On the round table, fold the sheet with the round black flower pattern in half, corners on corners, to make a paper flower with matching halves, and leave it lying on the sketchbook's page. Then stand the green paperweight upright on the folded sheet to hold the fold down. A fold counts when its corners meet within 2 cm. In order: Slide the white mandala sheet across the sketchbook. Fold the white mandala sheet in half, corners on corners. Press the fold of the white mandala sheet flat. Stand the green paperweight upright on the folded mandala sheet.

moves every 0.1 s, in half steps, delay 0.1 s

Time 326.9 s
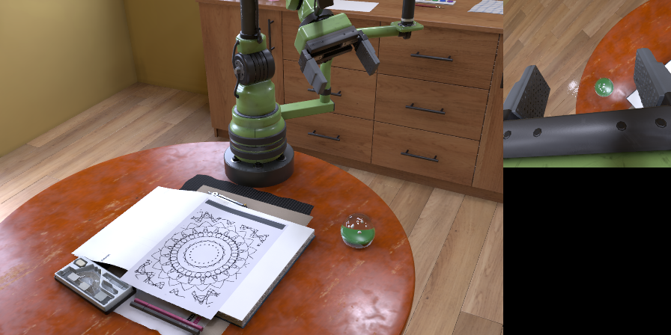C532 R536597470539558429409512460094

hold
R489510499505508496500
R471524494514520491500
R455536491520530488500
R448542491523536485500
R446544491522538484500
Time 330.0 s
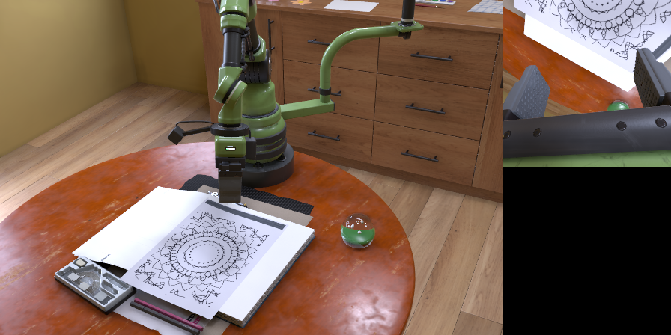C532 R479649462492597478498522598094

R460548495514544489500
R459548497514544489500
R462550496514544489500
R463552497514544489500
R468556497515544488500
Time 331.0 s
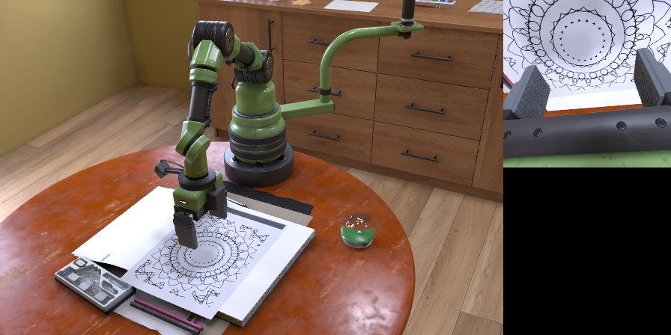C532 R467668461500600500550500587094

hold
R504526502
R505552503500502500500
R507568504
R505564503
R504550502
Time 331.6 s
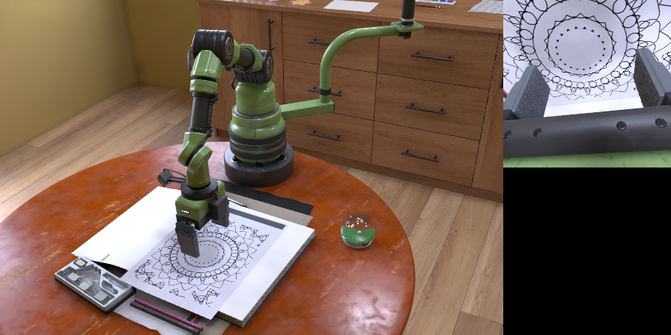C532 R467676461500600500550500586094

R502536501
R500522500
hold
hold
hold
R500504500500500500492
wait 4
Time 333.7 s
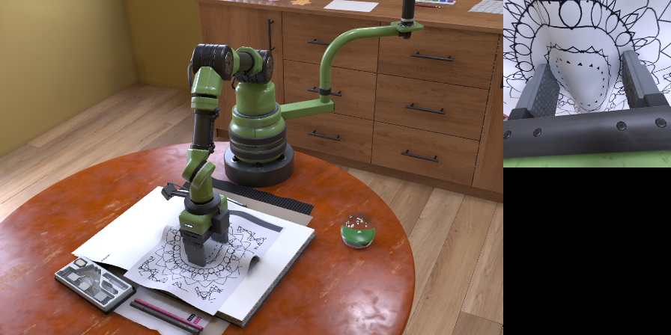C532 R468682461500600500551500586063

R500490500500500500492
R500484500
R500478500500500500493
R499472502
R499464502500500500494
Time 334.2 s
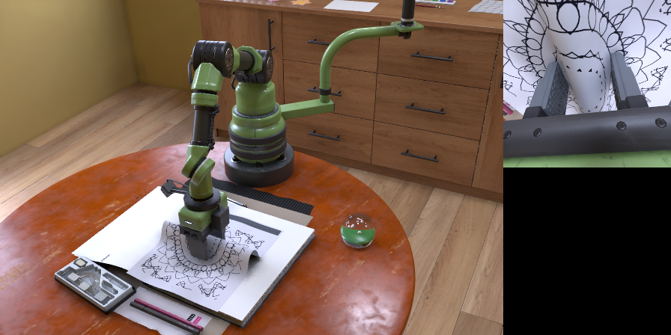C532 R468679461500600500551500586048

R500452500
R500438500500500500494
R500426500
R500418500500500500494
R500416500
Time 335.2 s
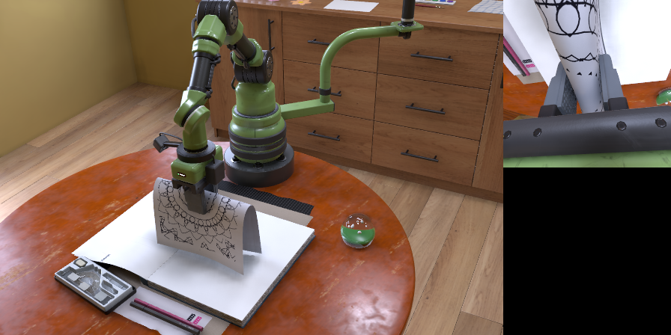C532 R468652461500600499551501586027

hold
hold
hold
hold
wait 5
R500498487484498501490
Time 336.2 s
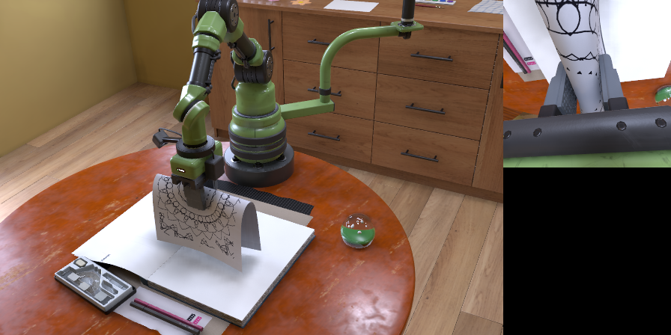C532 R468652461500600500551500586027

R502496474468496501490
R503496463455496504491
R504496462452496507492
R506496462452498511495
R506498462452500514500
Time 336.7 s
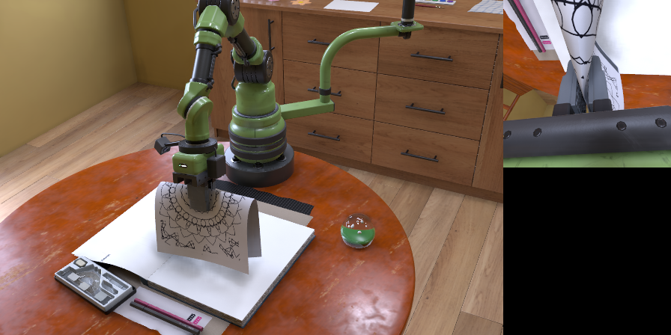C532 R468651455497596471548526584002

R505500464454504519500
R506502467457506523500
R507504470459508526500
R506508471464510531500
R507516474467512537500
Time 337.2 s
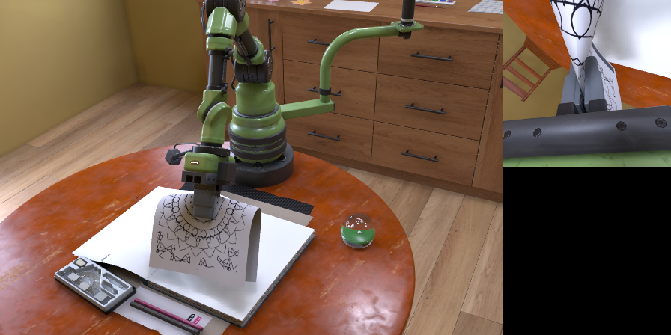C532 R470652448482581444544558568002

R512530481472514537500
R518552500479512532500
R523574521490510524500
R526586538503506511500
R529586544515502497500
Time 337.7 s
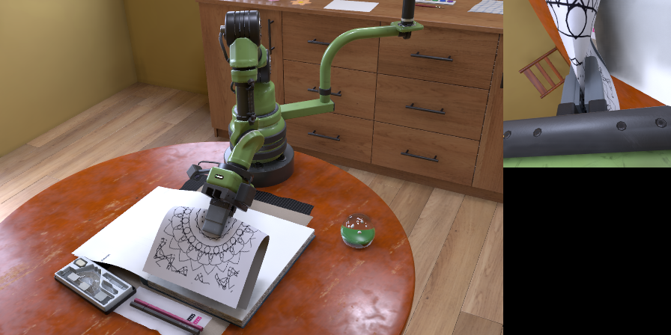C532 R474664448461567437536574557002

R527574543522500487500
R526560538527500482500
R516538526521500486500
hold
R503506504
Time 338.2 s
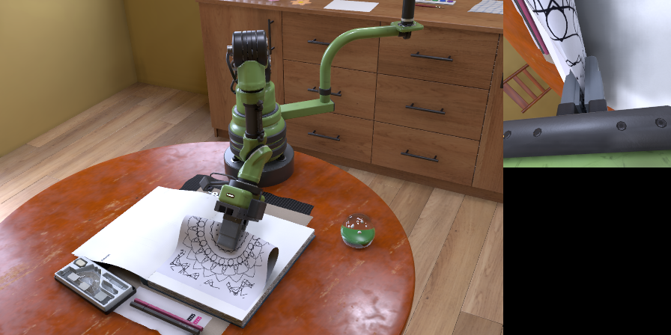C532 R478675455467579448541562567002

hold
hold
R500500500500500500540
R500500500500500500540
R500500500500500500540
R500500500500500500535
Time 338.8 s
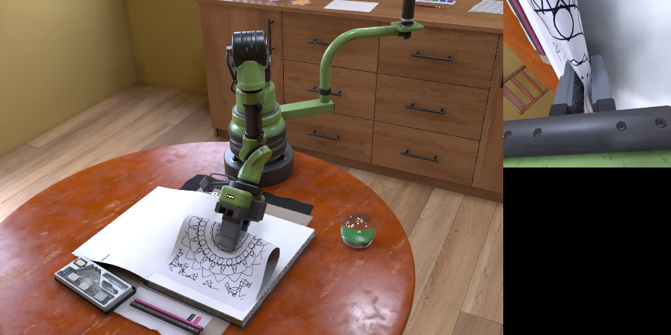C532 R478675456468579448542561567034

hold
hold
R505498507500500500510
R513494522
R524490537500500500506
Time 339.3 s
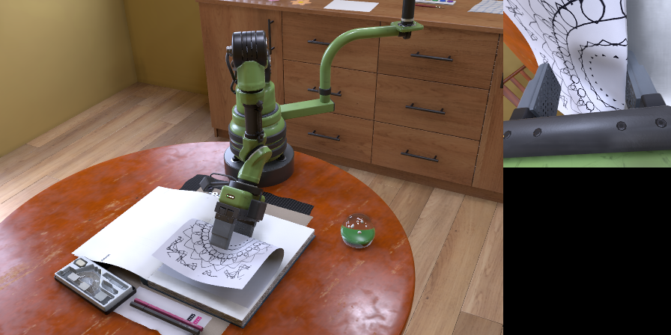C532 R479675456468579448542561567068

R530488547
R525480547503494499471
R513468540509484496500
R494460533513474493460
R474458529515468492460
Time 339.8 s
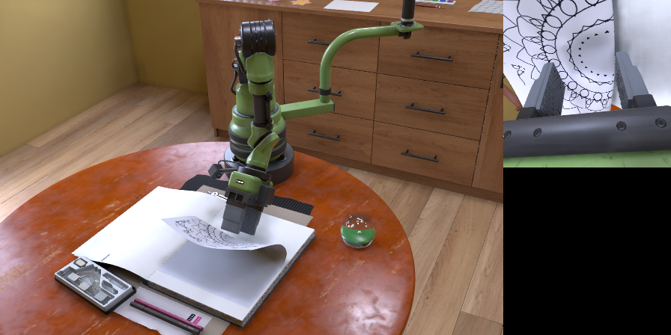C532 R483671465471581448539559571036

R468468524513472493472
R477482515
hold
hold
hold
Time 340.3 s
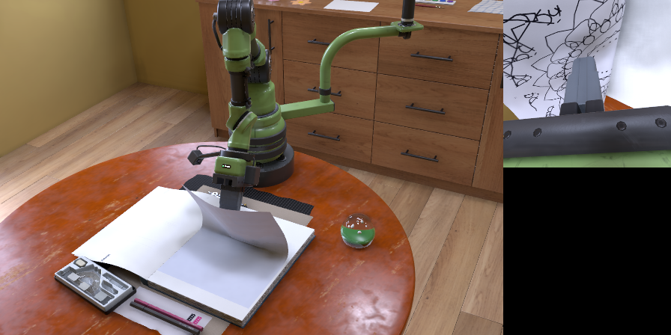C532 R479666469482585450530553579000

hold
hold
hold
hold
hold
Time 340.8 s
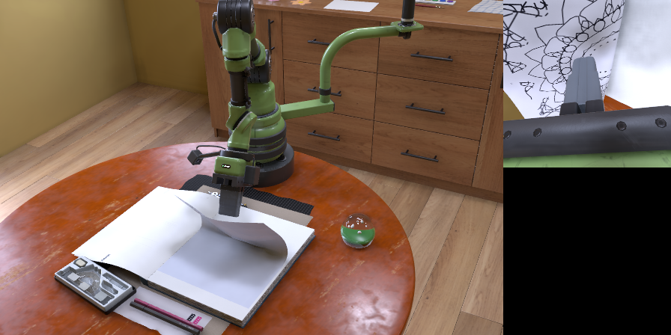C532 R479666469482585450530553579000

hold
R472524528
R448550550
R440566539
R453566505
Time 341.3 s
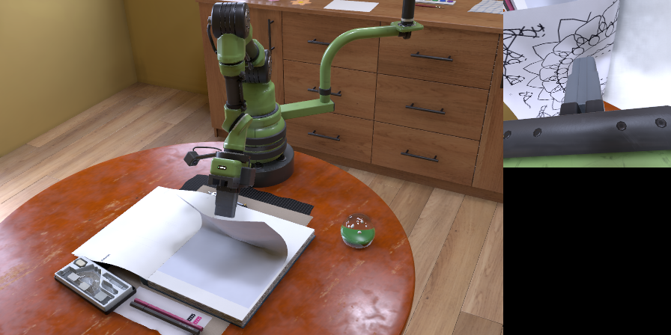C532 R472672474482585450530553579000

R467556481
R479540476
R498506486499496502500
R519474494499490502500
R553446484497476501500
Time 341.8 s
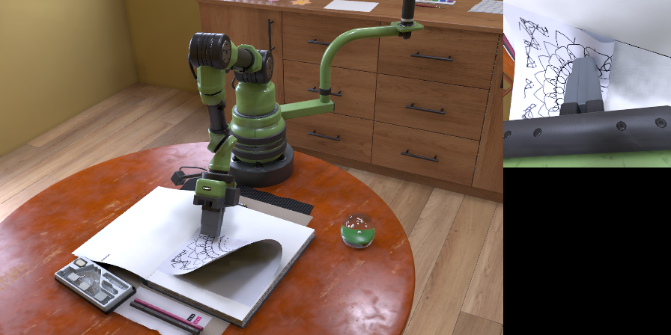C532 R468679471482585450529553580000

R582438468496464500500
R597442446496456500500
R598458431496452500500
R596482419494452499500
R590510416494452499500
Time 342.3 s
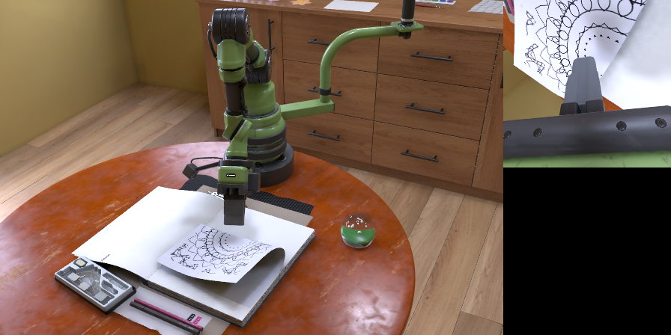C532 R485668462496583445506555583000

R570542430494456499500
R545566451496460500500
R520568474496472500500
R506556488498482499500
R500534496498492499500
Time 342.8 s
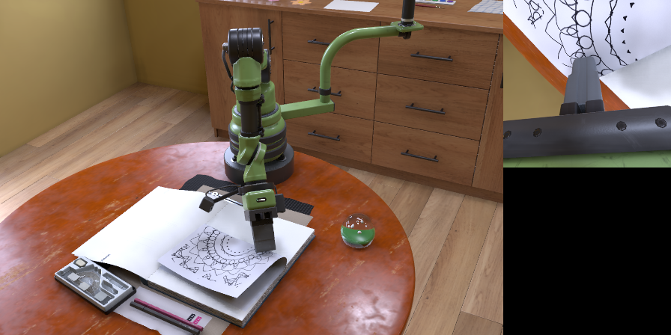C532 R497677450512581443483558579000

hold
hold
hold
hold
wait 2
R509482509503484504500
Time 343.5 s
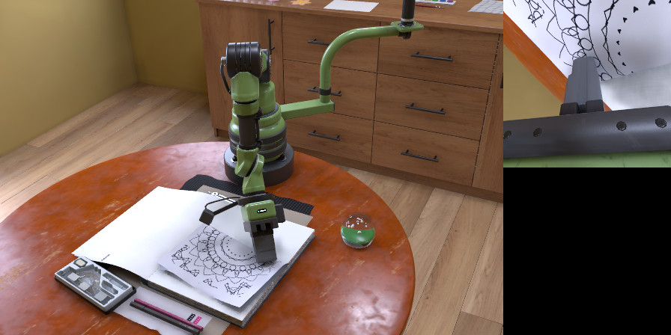C532 R497680450513581443482559579000

R519464516507468508500
R526454524510458512500
R531458527509454514500
R536464527509454514500
R539468529510454516540
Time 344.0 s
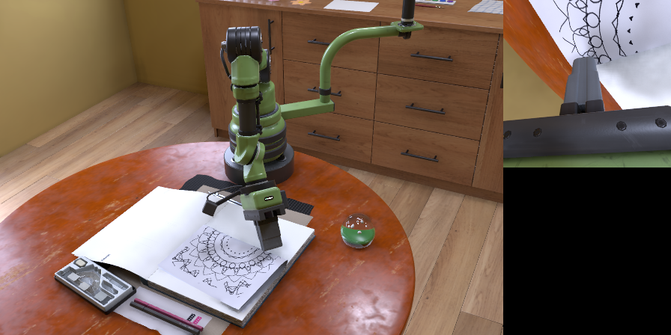C532 R501673454521585451460553574000

R542472528509454518540
R544476529510456521540
R545480530508456520540
R545482530507458522540
R546482528506458523530
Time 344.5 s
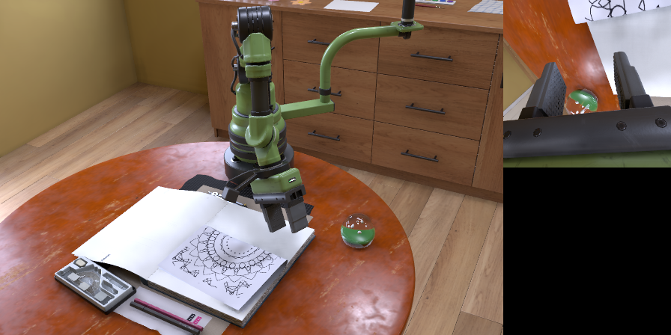C532 R510668460522590464431541559075

R546484528502458526500
R547486526500458527500
R549490527498458526500
R549492527495458527500
R550492526493460526500
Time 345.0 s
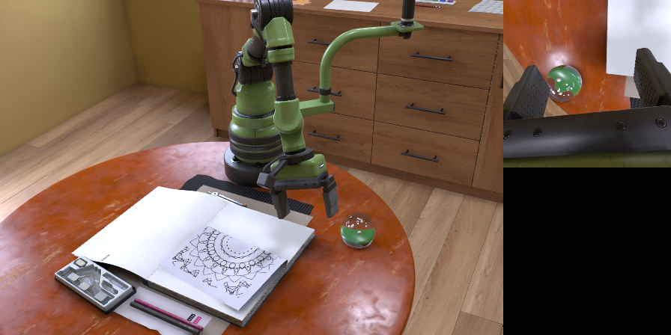C532 R520664466514594470410525535094

R546494524493462523500
R544496520490464520500
R544498520487464516500
R546500519484460514500
R551502519482458513500
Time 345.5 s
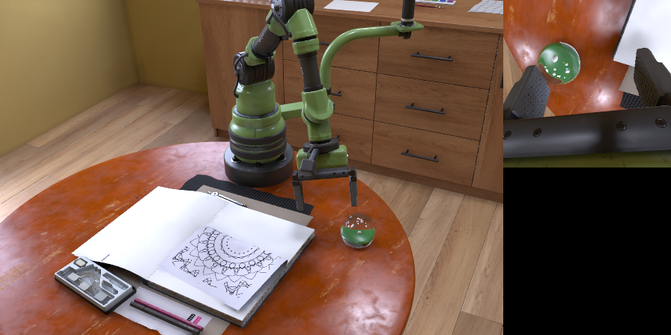C532 R530663471507594467401510507094

R555504519483454511500
R555510515484454510500
R554520509485456508500
R544522502487464504500
R527516500
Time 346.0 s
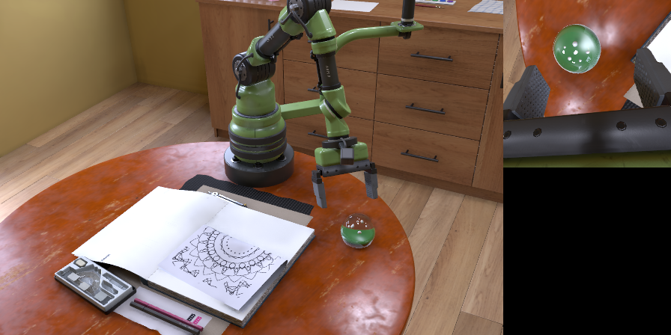C532 R542666474513590458404500472094

R512506499496490500500
hold
hold
hold
R503528490
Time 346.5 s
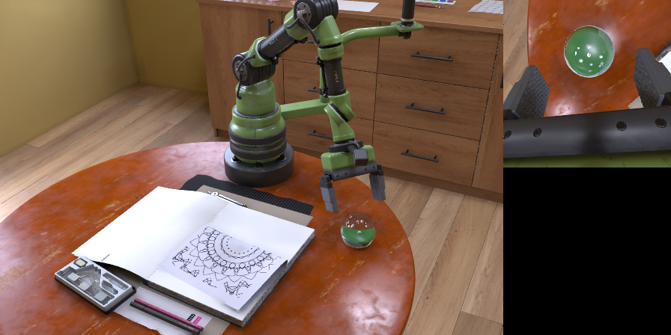C532 R543667474515589457405500468094

R506556480
R507576474
R507576474
R506562479
R506546485
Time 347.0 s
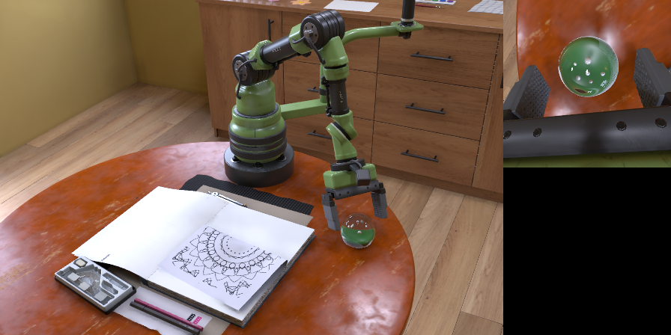C532 R544679470514589457405500468094

R502526492
hold
hold
R501500498500500500460
R501500498500500500460
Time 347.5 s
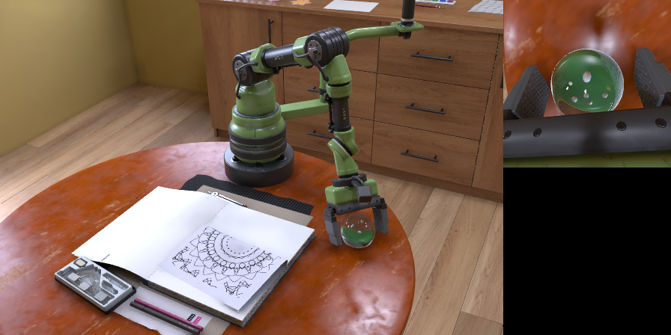C532 R545683469515589457405500468094

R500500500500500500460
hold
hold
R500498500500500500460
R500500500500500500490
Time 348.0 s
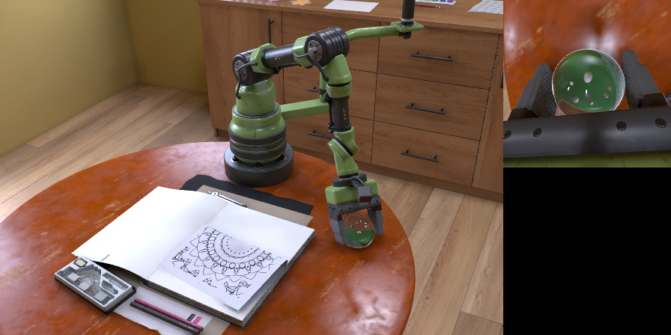C532 R545684469514589457405500468069

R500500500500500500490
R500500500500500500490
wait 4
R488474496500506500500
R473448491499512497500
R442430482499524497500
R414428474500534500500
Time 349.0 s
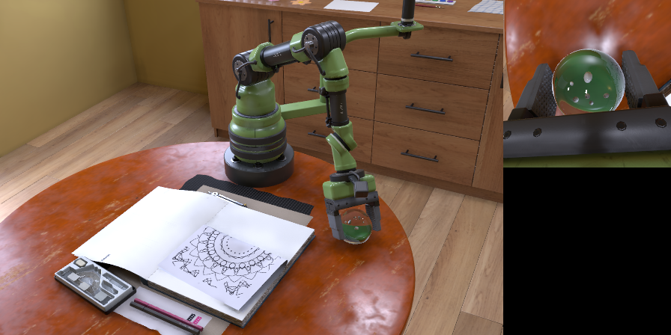C532 R541677467513589456404501474071

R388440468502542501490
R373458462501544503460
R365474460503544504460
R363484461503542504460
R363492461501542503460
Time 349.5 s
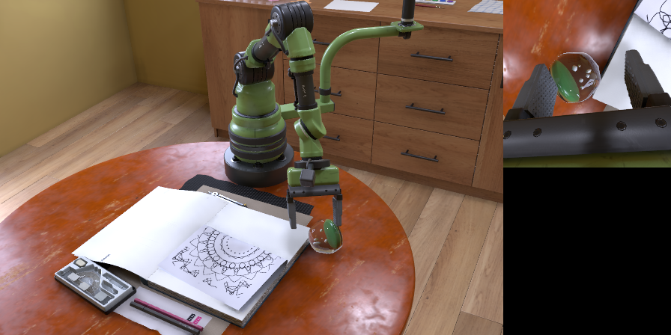C532 R515668459498590456400500504075

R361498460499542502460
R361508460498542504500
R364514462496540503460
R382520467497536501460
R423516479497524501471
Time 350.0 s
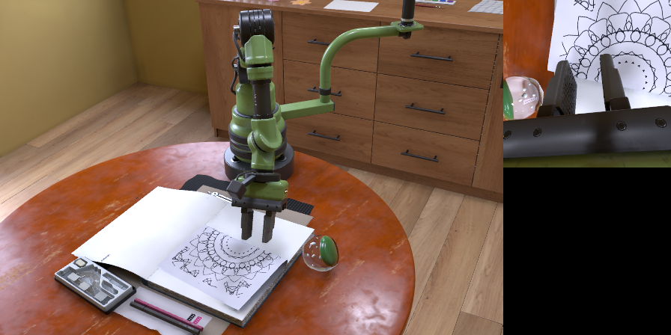C532 R487669450485589457405500532008

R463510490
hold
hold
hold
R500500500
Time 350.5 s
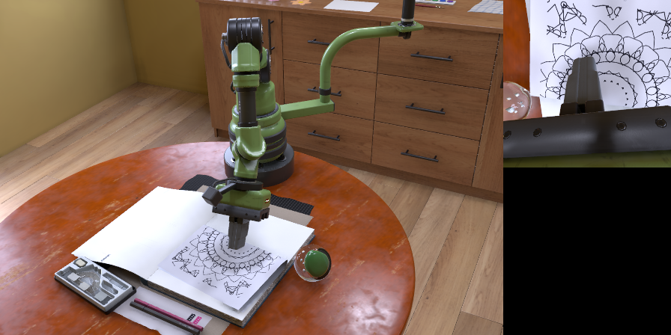C532 R483670449482589457407500537000

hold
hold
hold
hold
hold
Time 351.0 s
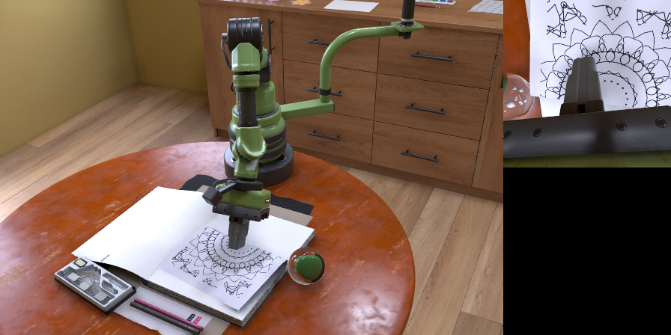C532 R483670449482589457407499537000

hold
R512494499505492498540
R525488499509482496540
R535482498508474493540
R539482498505472489540
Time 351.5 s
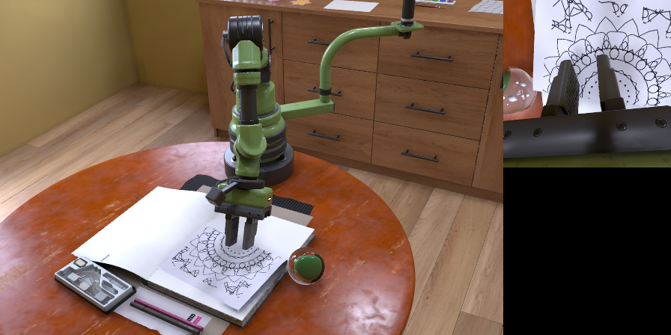C532 R486668449487590459405500530041

R541482494501470485540
R543486495496470482500
R541486494491470482500
R538488492484472483500
R538490492478474486500
